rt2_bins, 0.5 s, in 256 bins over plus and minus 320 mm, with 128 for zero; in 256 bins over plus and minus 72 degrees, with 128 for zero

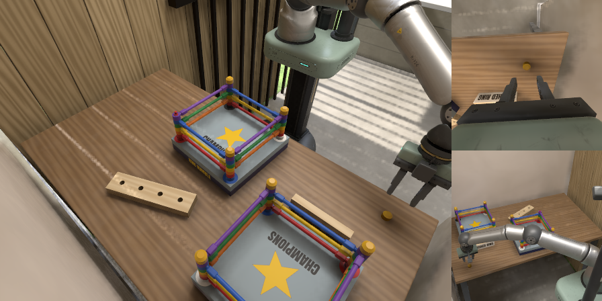R 495 597 91, 25 0 -97, -3 100 0, 42. Base. Camera 1035 531 654, -49 -46 -74, -67 74 -2

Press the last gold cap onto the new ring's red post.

0 129 128 111 128 128 128 158 128 128 128
